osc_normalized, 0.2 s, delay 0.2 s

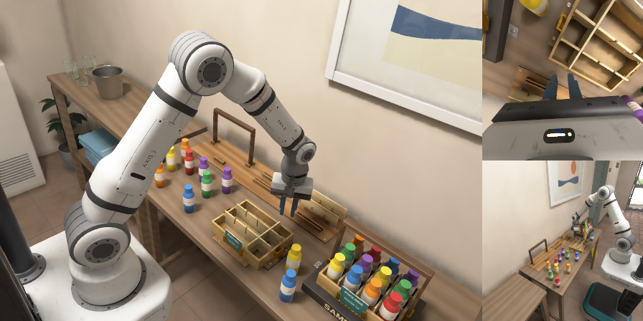R 549 -127 91, 1 0 -100, -57 82 -1, 20. Base. Camera -86 -542 793, 58 57 -58, 73 -69 6

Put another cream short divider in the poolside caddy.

[0.201, -0.016, 0.008, 0.000, -0.001, 0.358, 0.63, 0.000, 0.000, 0.000]
